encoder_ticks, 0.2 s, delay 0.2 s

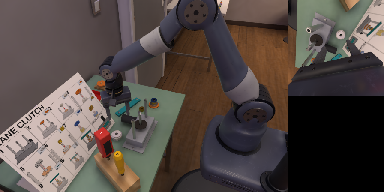R joints -10 41 83 0 57 -123, 529 87 945, -1 0 -100, 73 68 -1, 68. Torso joints 532. Base. Camera 181 584 1533, 32 -70 -64, -92 -40 -3
1931,2516,2990,2051,2692,651,68,532,0,0,2048

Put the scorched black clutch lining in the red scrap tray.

1965,2399,3103,2052,2696,813,68,532,0,0,2048
